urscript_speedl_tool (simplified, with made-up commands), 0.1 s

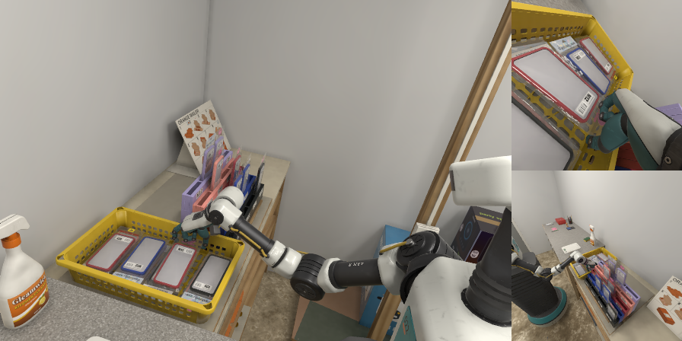R -103 740 878, 3 99 14, -99 2 12, 44, tips 12 16 124, 21 42 63, 4 107 125, -10 38 59, -21 38 54. Base. Camera 1650, 6 45 89, 99 -13 0

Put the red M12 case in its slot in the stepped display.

speedl(in_tool([-0.004, -0.011, -0.039, -0.14, 0.22, 0.10]), a=5)
rq_move(178)
set_thumb([0.000, 0.000, 0.000])
set_index([0.000, 0.000, 0.000])
set_middle([0.000, 0.000, 0.000])
set_ring([0.000, 0.000, 0.000])
set_little([0.000, 0.000, 0.000])
set_base([0.000, 0.000, 0.00])
